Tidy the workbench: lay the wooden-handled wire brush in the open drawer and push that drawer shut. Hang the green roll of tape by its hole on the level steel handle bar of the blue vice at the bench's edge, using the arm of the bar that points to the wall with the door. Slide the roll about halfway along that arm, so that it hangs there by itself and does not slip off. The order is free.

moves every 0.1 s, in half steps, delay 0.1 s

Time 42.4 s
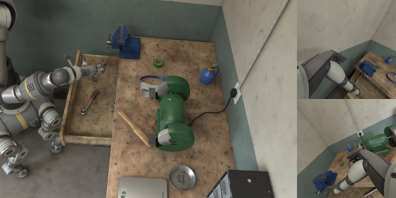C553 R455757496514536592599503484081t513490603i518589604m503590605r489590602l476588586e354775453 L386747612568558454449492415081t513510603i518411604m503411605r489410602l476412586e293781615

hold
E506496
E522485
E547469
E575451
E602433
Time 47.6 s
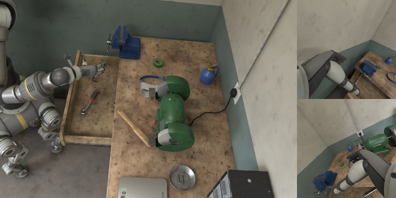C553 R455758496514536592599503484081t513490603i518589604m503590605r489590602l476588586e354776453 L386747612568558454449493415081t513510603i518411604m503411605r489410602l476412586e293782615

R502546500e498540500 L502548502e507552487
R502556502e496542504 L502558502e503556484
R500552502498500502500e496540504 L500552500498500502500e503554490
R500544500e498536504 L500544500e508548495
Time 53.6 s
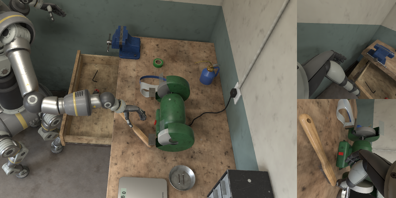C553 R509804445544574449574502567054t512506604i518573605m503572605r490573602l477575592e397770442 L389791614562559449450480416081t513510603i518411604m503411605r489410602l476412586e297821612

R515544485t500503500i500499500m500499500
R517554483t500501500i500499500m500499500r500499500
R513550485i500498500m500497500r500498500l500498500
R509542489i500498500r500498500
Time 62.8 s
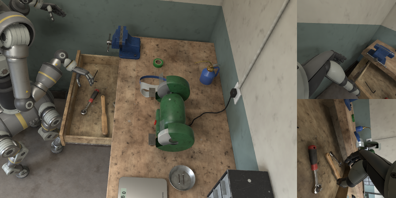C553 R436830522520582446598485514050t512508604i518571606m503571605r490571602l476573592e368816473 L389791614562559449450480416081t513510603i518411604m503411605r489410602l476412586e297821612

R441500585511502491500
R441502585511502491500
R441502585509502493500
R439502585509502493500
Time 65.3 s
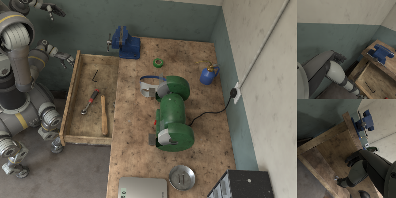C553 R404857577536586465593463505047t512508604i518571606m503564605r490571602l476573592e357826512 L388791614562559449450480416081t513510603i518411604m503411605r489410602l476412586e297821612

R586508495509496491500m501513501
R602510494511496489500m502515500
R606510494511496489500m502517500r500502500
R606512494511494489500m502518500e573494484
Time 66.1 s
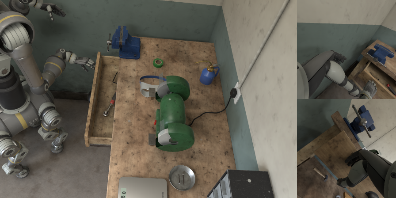C553 R440859576556580480582444504049t512508604i517571606m504568605r490572602l476573592e377825507 L389791614562559449450480416081t513510603i518411604m503411605r489410602l476412586e297821612

R608512493511494487500r500499500
R610512493511494487500i500499499
R610510495511494487500i500499500
R610510495511494489500m501513501
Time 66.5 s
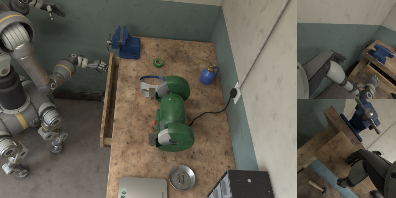C553 R460861576566574489575434502052t512508604i517571605m504573605r490571602l476573592e387823507 L388791614562559449450480416081t513510603i518411604m503411605r489410602l476412586e297821612

R608510495511494489500
R598510494509496491500m500511501
R584510493508496493500
R564508495506496498500m500510502
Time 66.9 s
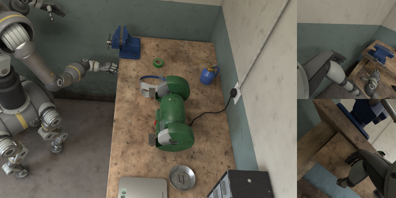C553 R479862576573568496568427499052t512508604i517571606m504573605r490571602l476573592e396820511 L389791614562559449450481416081t513510603i518411604m503411605r489410602l476412586e297821612

R548508496504498500500m499509502
R538506495
R536506495m499509502
R538506495m499509502
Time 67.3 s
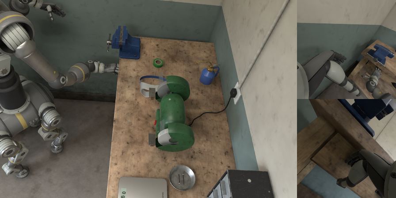C553 R486862576575566499566425498051t512508604i517570606m504572605r490571602l476573592e401818514 L388791614562559449450480416081t513510603i518411604m503411605r489410602l476412586e297821612

R538506495
R532506495
Rm499511502
Ri501503500
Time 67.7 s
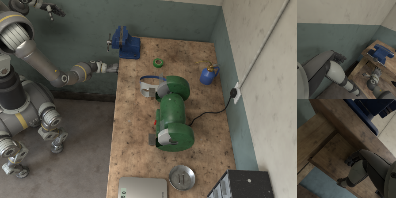C553 R489862576575566499566425498048t512508604i517568605m504569605r490571602l476573592e403817516 L388791614563559449450481416081t513510603i518411604m503411605r489410602l476412586e297821612

Ri501504500m499513502
Ri501505500
R512508495t500498500i501507499m499516501r500502500l501502500
R496508496t500495500i501512499m499521500r500506500l501503499
R468508497t500491500i500516499m499525499r500509500l500506498
R434502497t500490500i500512500m498526497r500510500l500509497e471514468
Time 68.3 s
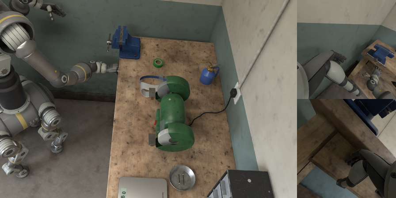C553 R488862576575566499566425499055t512506604i518574605m504574606r490573602l477575592e402817515 L389791614562559449450480416081t513510603i518411604m503411605r489410602l476412586e297821612

R404496500498498502500i499504500m499512497l500507497e458518457
R394492498494496502500i499499501m501493500e452518454
R405480493488492503500m501487501
R431462485478484504500m501489501
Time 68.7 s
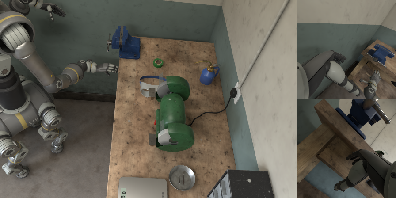C553 R470862575574567499567426501080t512496604i518584605m502594604r490583602l477581589e394821507 L389791614562559449450480416081t513510603i518411604m503411605r489410602l476412586e297821612

R458452477472480504500i500499500l499503499
R480448475470478504500m500498501
R492448477470476504500
R496448478470476504500e537464439
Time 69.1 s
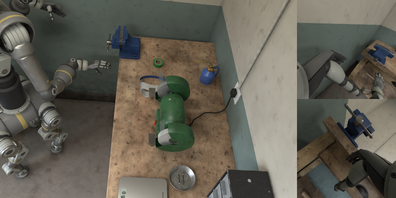C553 R459852571572569496568431523075t512496604i517583605m503583605r490583602l477582589e392818492 L389791614562559449450480416081t513510603i518411604m503411605r489410602l476412586e297821612

R496448476468478505500
R498446476468478505500
R498446476470478504500
R496448476470478504500
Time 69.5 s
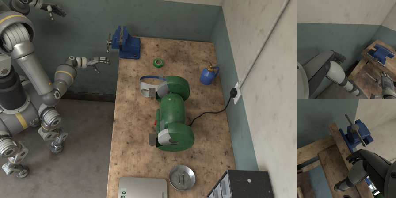C553 R458841566571570492564441550074t512496604i517583605m503583606r490583602l477583588e400810480 L389791614562559449450480416081t513510603i518411604m503411605r489410602l476412586e297821612

R496448476470478504500
R496448476470478504500e551432460
R496448478470478504500
R498448478468478507500
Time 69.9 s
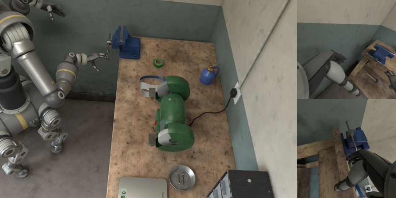C553 R457829561570570488555457571074t512496604i517583605m503583606r490583602l477583588e410798470 L389791614562559449450480416081t513510603i518411604m503411605r489410602l476412586e297821612

R510446477468478507500
R528448480470478504500
R553454484472478504500
R581462490476480504500
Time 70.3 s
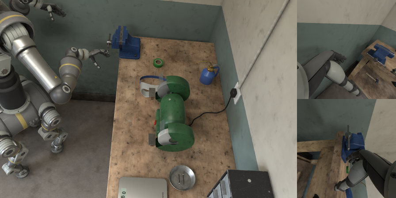C553 R460818556570570484543478588074t512496604i517583605m503583606r490583602l477583588e420780464 L389791614562559449450480416081t513510603i518411604m503411605r489410602l476412586e297821612

R600470496480486504500
R608478501486490503500
R609484503490492503500
R609488503490492503500
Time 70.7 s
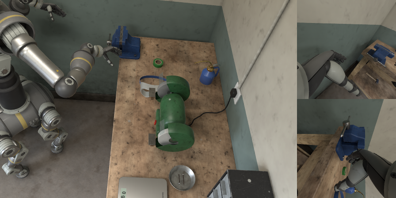C553 R480811555570569481533493594074t512496604i517583605m503583606r490583602l477583588e427768465 L389791614562559449450480416081t513510603i518411604m503411605r489410602l476412586e297821612

R609490507490492501500
R608492518492494501500
R605498528494496500500
R599502540496496500500
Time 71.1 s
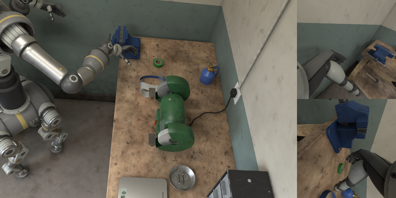C553 R504809556570568480528500596074t512496604i517583605m503583606r490583602l477583588e431771474 L389791614562559449450480416081t513510603i518411604m503411605r489410602l476412586e297821612

R592506549
R582508552
R566510547
R545508533
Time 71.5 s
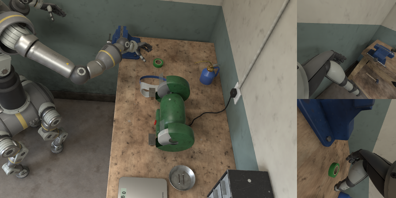C553 R524810566570569480526501596074t512496604i517583605m503583606r490583602l477583588e438777493 L389791614562559449450480416081t513510603i518411604m503411605r489410602l476412586e297821612

R526504518
R511502507
hold
hold
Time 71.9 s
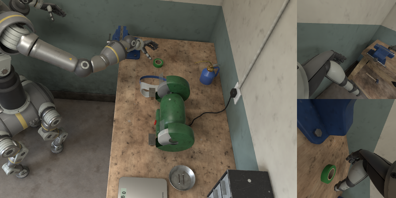C553 R531811571570568480526501597074t512496604i517583605m503583606r490583602l477583588e439777503 L389791614562559449450480416081t513510603i518411604m503411605r489410602l476412586e297821612

hold
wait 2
R500500498
hold
R500500498
